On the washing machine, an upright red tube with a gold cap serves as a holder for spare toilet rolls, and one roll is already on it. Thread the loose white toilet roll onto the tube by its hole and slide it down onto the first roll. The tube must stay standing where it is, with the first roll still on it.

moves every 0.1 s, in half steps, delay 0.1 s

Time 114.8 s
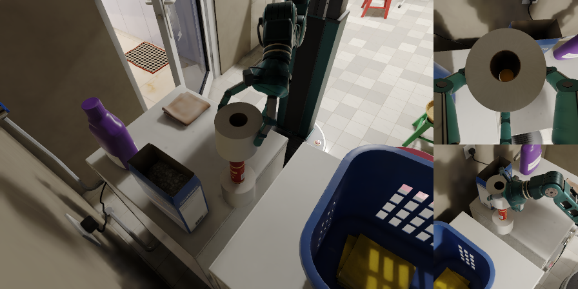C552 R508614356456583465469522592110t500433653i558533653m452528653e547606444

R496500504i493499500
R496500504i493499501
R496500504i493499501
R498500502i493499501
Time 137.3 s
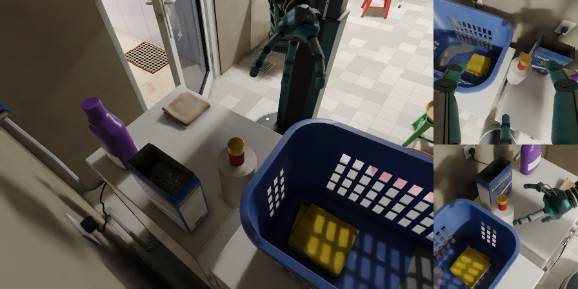C552 R533599377475573436425527560148t500416653i573542653m427542653e546619454

hold
hold
hold
hold
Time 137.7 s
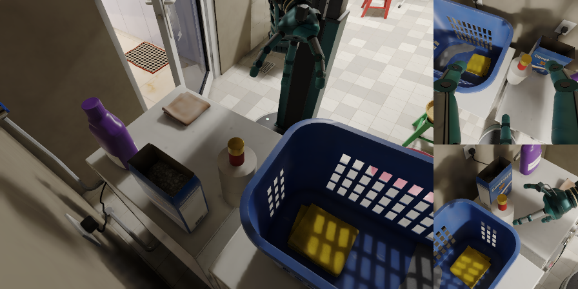C552 R533599377475573436425527560148t500416653i573542653m427542653e546619454

done
